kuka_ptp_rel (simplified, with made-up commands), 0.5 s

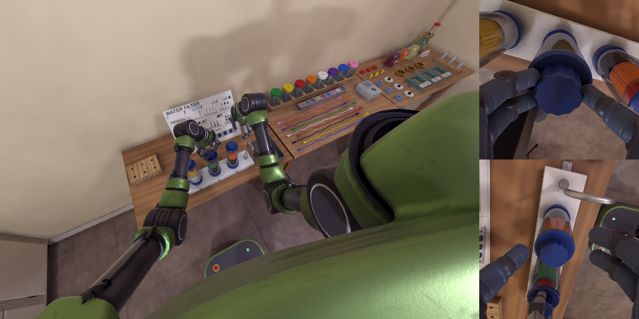R joints 11 15 104 18 -82 155, 593 -287 316, 1 0 -100, -95 -30 -1, 54, tips 0 -36 146, 12 35 146, -12 35 147. L joints -29 30 69 30 -73 128, 591 -119 244, 0 1 -100, 19 -98 -1, 36, tips 0 27 145, 12 -25 146, -12 -26 146. Torso joints 840. Base. Camera 95 -33 1009, 45 -23 -87, -45 -89 0

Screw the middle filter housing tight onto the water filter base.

R: PTP_REL {A1 0.01, A2 0.05, A3 -0.10, A4 0.01, A5 0.03, A6 -0.01}
R: GRIP(54.3)
L: PTP_REL {A1 -0.18, A2 15.74, A3 -28.36, A4 -0.95, A5 -23.86, A6 -50.27}
L: GRIP(20.8)
